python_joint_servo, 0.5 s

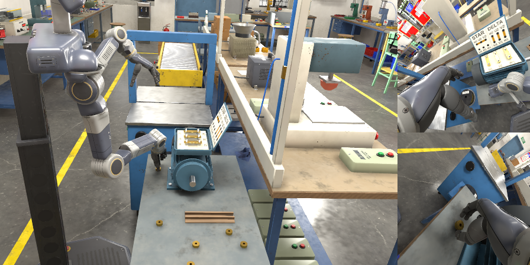R joints 19 13 -59 77 34 -53 -54, 401 50 767, 15 -3 -99, 18 98 0, 36, tips 15 21 125, 23 72 126, 6 72 125, -10 41 66, -21 39 59. L joints -89 81 51 130 -85 -96 -35, 351 88 1182, 0 0 -100, -100 0 0, 96, tips 15 12 123, 21 -106 124, 4 -106 125, -13 -107 122, -28 -104 102. Torso joints 660. Base. Camera 10 -1350 1631, 36 83 -42, 93 -37 5
right.servo_j([0.336, 0.225, -1.025, 1.351, 0.592, -0.924, -0.938])
right.gripper.move(0.036)
right.move_thumb(0.015, 0.021, 0.125)
right.move_index(0.023, 0.072, 0.126)
right.move_middle(0.006, 0.072, 0.125)
right.move_ring(-0.010, 0.041, 0.066)
right.move_little(-0.021, 0.039, 0.059)
left.servo_j([-1.545, 1.421, 0.888, 2.266, -1.487, -1.681, -0.619])
left.gripper.move(0.096)
left.move_thumb(0.015, 0.012, 0.123)
left.move_index(0.021, -0.106, 0.124)
left.move_middle(0.004, -0.106, 0.125)
left.move_ring(-0.013, -0.107, 0.122)
left.move_little(-0.028, -0.104, 0.102)
torso.move(0.660)
base.move(0.000, 0.000, 0.000)

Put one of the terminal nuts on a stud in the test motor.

right.servo_j([0.327, 0.231, -1.023, 1.310, 0.611, -0.889, -0.959])
right.gripper.move(0.020)
right.move_thumb(0.015, 0.030, 0.124)
right.move_index(0.023, 0.062, 0.126)
right.move_middle(0.006, 0.065, 0.125)
right.move_ring(-0.010, 0.041, 0.067)
